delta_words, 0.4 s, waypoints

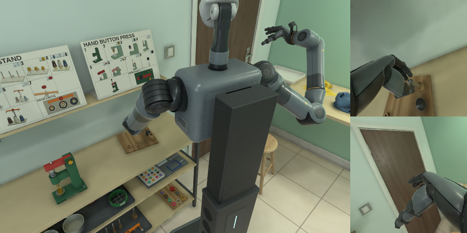R 474 310 1238, -76 42 49, 40 -29 87, 96, tips 17 -13 122, 29 106 123, 6 107 125, -18 107 121. L -212 838 1258, 0 100 0, 86 0 -52, 23, tips 17 -27 123, 25 -66 124, 6 -66 125, -13 -40 67. Base. Camera 946, -1 54 84, 100 1 0

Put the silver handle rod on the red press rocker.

R right 0 L left 1 down 20 tipaway 0 open 1t500500500i500500501m500499499r500500500 B500500500
